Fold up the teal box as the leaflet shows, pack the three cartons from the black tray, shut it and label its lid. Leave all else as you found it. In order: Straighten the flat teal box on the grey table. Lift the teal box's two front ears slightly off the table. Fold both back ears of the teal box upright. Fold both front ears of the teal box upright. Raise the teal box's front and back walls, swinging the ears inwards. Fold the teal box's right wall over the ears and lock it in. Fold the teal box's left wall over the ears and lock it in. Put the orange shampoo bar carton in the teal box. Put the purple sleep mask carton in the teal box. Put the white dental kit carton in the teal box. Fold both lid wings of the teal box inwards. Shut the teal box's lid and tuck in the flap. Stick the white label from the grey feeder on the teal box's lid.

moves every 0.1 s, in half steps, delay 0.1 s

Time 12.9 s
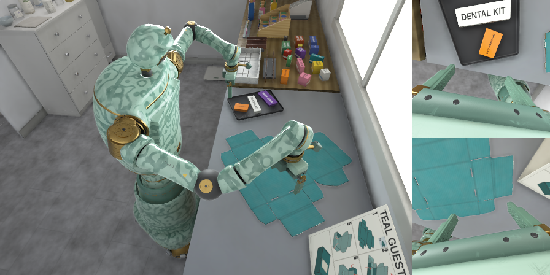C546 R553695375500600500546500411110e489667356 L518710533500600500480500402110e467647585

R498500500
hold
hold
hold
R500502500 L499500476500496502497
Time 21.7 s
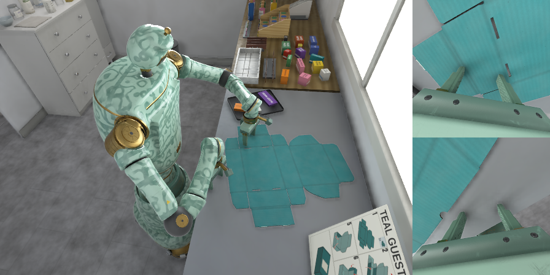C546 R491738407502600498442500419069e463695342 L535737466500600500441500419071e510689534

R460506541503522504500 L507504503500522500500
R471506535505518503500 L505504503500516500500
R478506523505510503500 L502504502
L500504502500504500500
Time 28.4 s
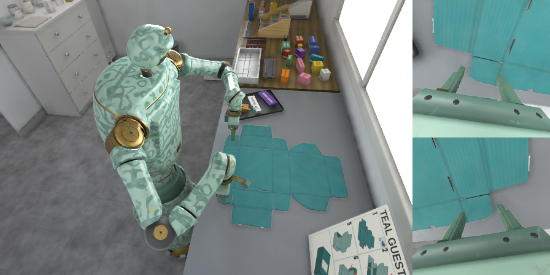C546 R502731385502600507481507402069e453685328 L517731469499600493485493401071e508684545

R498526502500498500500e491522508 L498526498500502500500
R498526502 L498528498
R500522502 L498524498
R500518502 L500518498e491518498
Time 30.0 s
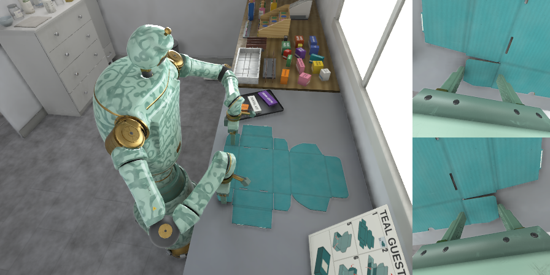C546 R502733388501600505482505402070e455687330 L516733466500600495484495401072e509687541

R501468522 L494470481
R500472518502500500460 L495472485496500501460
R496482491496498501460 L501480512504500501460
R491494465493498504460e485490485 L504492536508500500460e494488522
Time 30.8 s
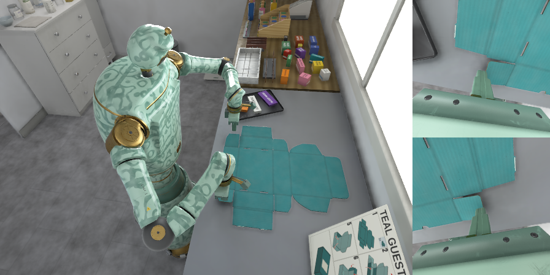C546 R500729378500600500482500402000e452682326 L518729477500600500484500401000e508681547

R501542496 L501542504
R501526506 L499526494
R500502510 L498502490
R501480512 L498480488
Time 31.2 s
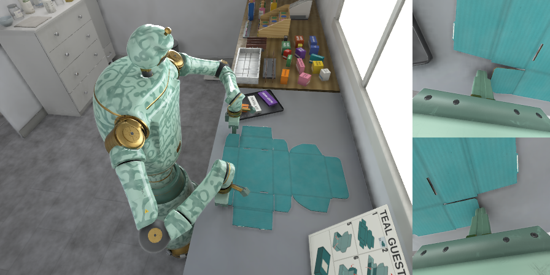C546 R500736377500600500482500402000e448685326 L518736477500600500484500401000e505685549

R501466516 L497466484
R502460520 L497464484
R504458530 L498474488
R506460540 L499488494
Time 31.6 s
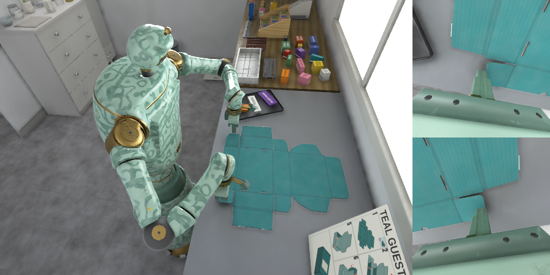C546 R500729381501600500482500402000e452683327 L517730474500600500484500401000e508682546

R507468554e552494526
R510480565e559500537 L500498500
R510494567e556504541 L500498498
R509504563e546508543 L499494496
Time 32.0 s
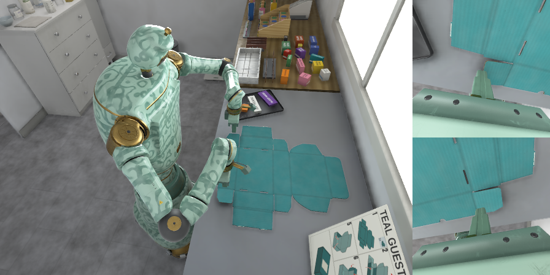C546 R503724393501600500482500402000e463681332 L517729474500600500484500401000e509681546

R508516556e535518542 L495484485
R508526549e527524539 L493472469
R507536542e516532536 L491474449e528492449
R505540532 L488480435e529496435
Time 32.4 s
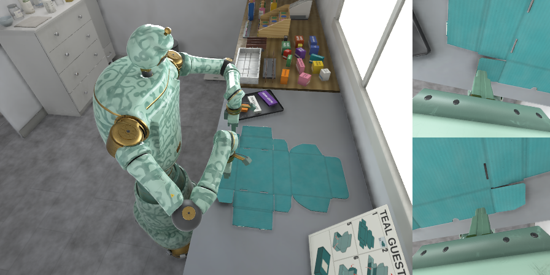C546 R505728405501600500482500402000e471684341 L516725469500600500484500401000e512679542

R503542522 L488492431
R501536512 L489504437
R499522504 L490518443
L492526451
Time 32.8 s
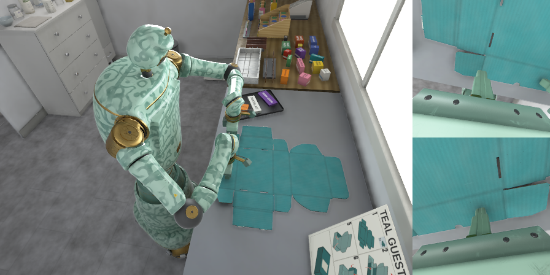C546 R505736409500600500482500402000e471691346 L514725455500600501484500401000e517679528

L491534459
R500498500 L493540469e486540472
L496542480
L498536488
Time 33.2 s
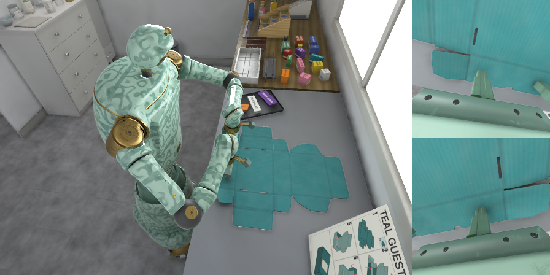C546 R505737409501600500482500402000e471691346 L513732447500600500484500401000e516685519

L499522494
R500496500 L498504500
R497482496 L499482506
R496464491 L501464512
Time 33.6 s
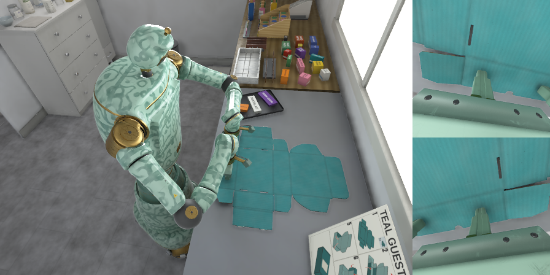C546 R505736409501600500482500402000e471691346 L512736446500600500484500401000e514689518

R495452475 L503450526
R493446458 L507446542
R493454438e474466454 L512454559e502468557
R502466424500500500531e461476453 L527466570500500500531e492478567
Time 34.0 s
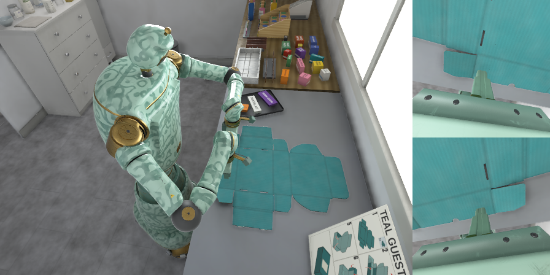C546 R504726402501600500482500402000e471684340 L514726453500600500484500401000e517681523

R537484423e471488469 L560482563e488490558
R577496427500500500540e492498491 L595496545500500502537e489498535
R603508437500500500521e513508516 L616508527e495508505
R616512449502500500516e531514532 L625512510498500500509
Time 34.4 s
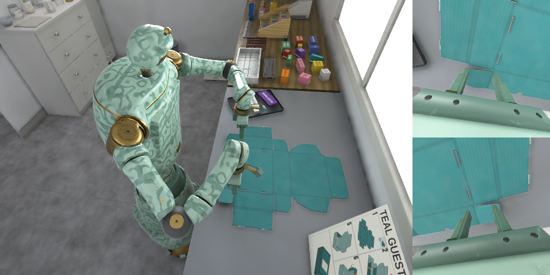C546 R515723386500600501482501402052e465681334 L529723464499600500484499401052e515679535

R621516462504500497500e545516550 L626516496496500499500
R625518474505500497506e554514562 L623520484494500499507
R619518481505500497500 L616518480491500498500
R605518484505500495500 L604516480493500497500
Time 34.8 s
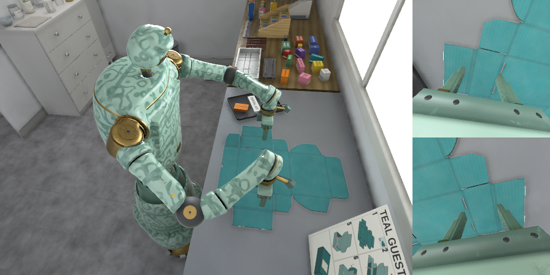C546 R540727378500600504482504402068e474683343 L556727463498600496484496401068e516681527

R576512490503500495500 L575510486495500497500
R546508494501500496500 L545506491
R522502499 L521502494
R508500500500500498503
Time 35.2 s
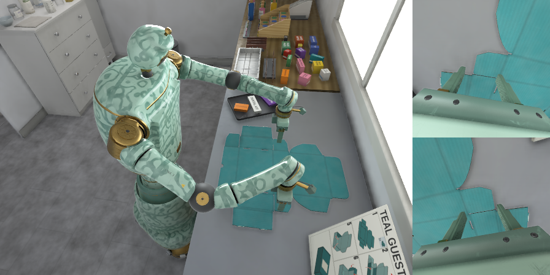C546 R554729375501600507482507402068e483682354 L570729461498600494484493402068e518681515

hold
L500500500
hold
hold
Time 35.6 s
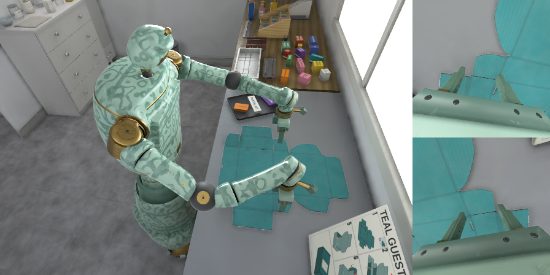C546 R555729375501600507483507402071e484681355 L570729461499600494484493402068e519681514

hold
L498498500
L498500500
R501508494500498500500 L499508494
R501518487500496498500 L499518486
R502530489 L499530488
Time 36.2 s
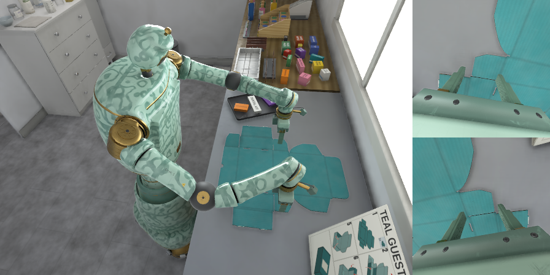C546 R555731374501600507483507402071e484682355 L570731460499600493484493402068e518681514

R501536496 L498538492
R500532502 L498534498
R499520504 L499522496
R500510508500500500500 L498510492500500500503
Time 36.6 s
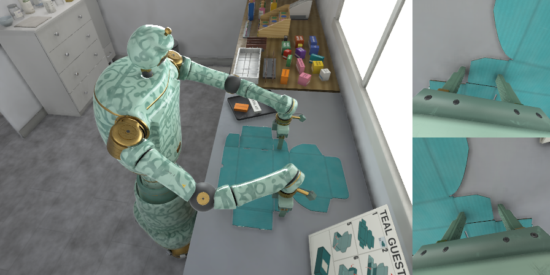C546 R555737374502600507484507401071e483684357 L570737458499600494484494402068e517684511

R501508514 L497512486498500500500
R502508518 L497510484
R503506522 L496508482
R504500518 L496502482494500501497
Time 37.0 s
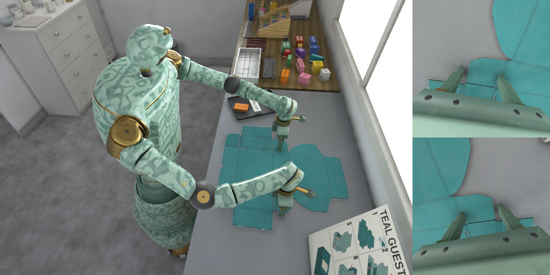C546 R555738375501600505485505401072e484684358 L570737458499600496484496401073e517684509

R502492510 L497494484
R501480506 L498484488
R499470506 L498472492
R498466511 L496464491
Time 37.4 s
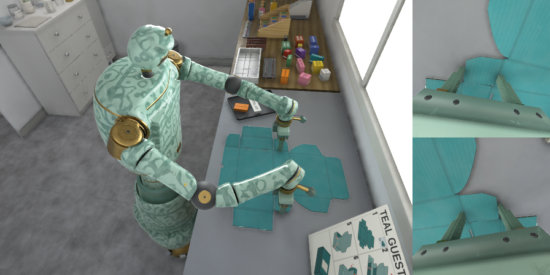C546 R556735376501600506484506401071e484684358 L570736456499600495484495401071e518683509

R499466515 L495464487
R501468516 L497468484
R501470514500500500460 L497470486498500500460
R497480486494498501460 L499480515506500499460
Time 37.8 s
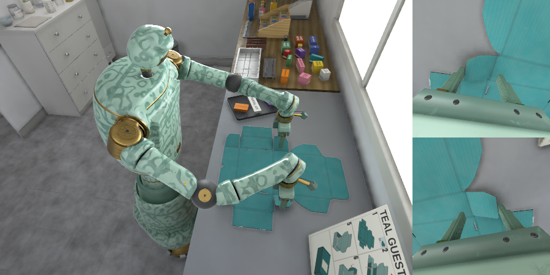C546 R556729378502600506484506401071e485681357 L569729454499600494484494401071e519680508

R491490459490498502460 L505490544510502498460
R490504435490500502469 L510504567510500500462
R490514435 L510514567
R492522451 L506520550500500500500
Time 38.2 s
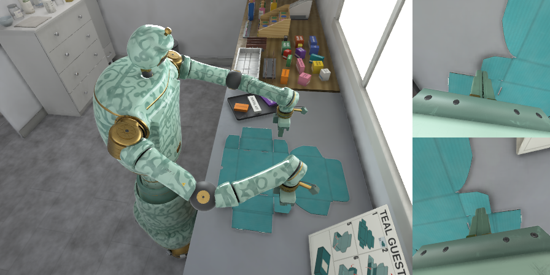C546 R554728368500600500485500401000e484680354 L571728464500600500484500401000e519679513

R495518475 L503518526
R498512492 L500512510
hold
R498500500
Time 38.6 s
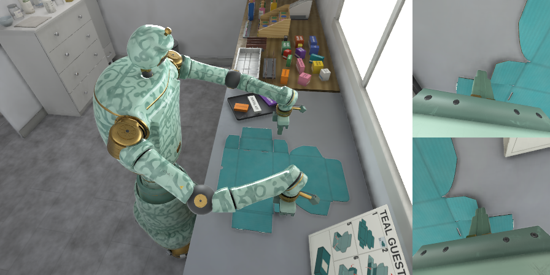C546 R554731363500600500485500401000e482681352 L572731469500600500484500401000e518681518

hold
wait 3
L498498498
hold
hold
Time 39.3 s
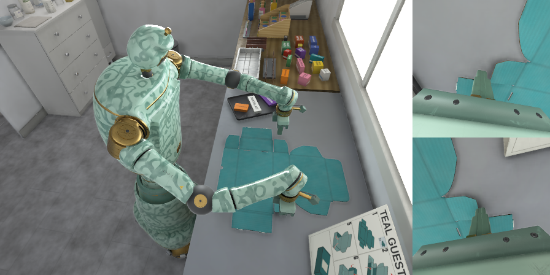C546 R554731363500600500485500401000e482681352 L572731469500600500484500401000e518681517

L500498500
hold
R497502495 L499502496
R494508483500502500500 L498510488500502500500
R494518479 L497520486
R497530484 L498528490
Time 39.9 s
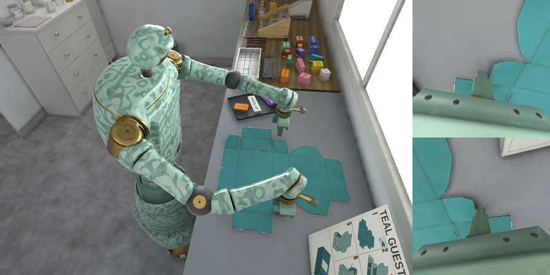C546 R553733361500600500484500401000e482681351 L572733467500600500483500401000e518681516

R499532494 L497530495
R500526498 L498524500
R498516500 L500512500
hold
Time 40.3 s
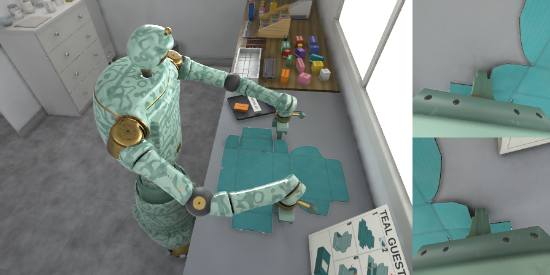C546 R553738360500600500484500401000e481684352 L571738466500600500483500402000e517684514

R498508500500500500500 L500506500
hold
hold
R498502511 L497500495
R498496519 L496496491
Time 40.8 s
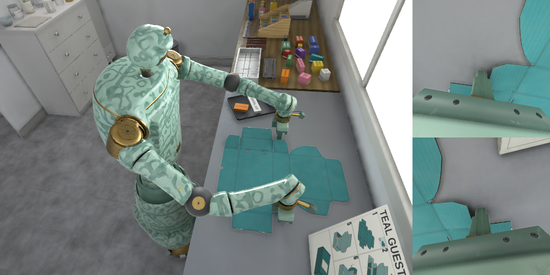C546 R553738360501600500484500401000e481684352 L571738466500600500483500402000e517684514

R498494521 L495494487
R499492513 L496492491
R500488510 L496486493
R502482508 L498482492
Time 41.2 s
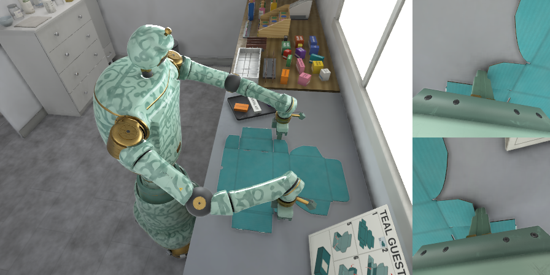C546 R553738363500600500484500401000e481684352 L571737464500600500483500401000e518683513

R500478510 L498480490
R501478512 L496478489
R501476516 L495474485
R502472518 L496472482
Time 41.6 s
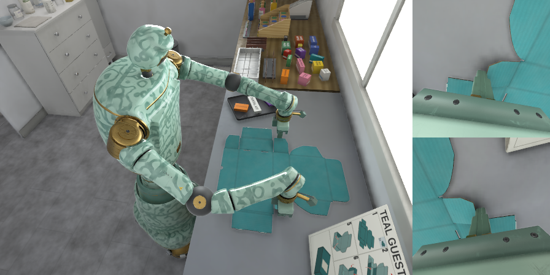C546 R553734364500600499483499401000e481682352 L571733463500600500483500401000e518682513

R501480514 L497482486
L496494493
L497500496
hold
